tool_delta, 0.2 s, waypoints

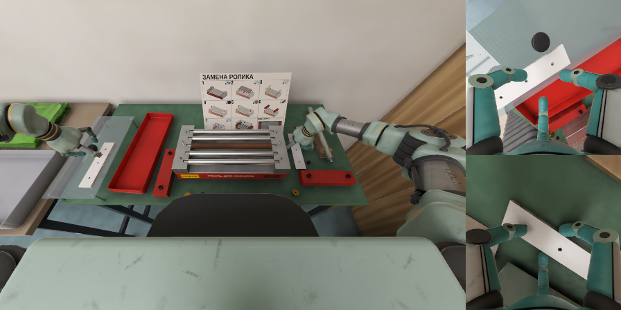R 323 648 479, 0 97 24, 1 24 -97, 57, tips 0 -37 138, 32 18 138, -32 18 138. L -572 524 361, 1 97 24, 3 -24 97, 57, tips 0 36 138, 32 -18 138, -32 -18 138. Base. Head 0 57. Camera 658, 0 84 54, 100 0 0

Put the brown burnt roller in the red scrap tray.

R500500501500500500501t500500500i500500500m500500500 L500500500500500500529t500521509i517490509m483490509 B500500500 E500500
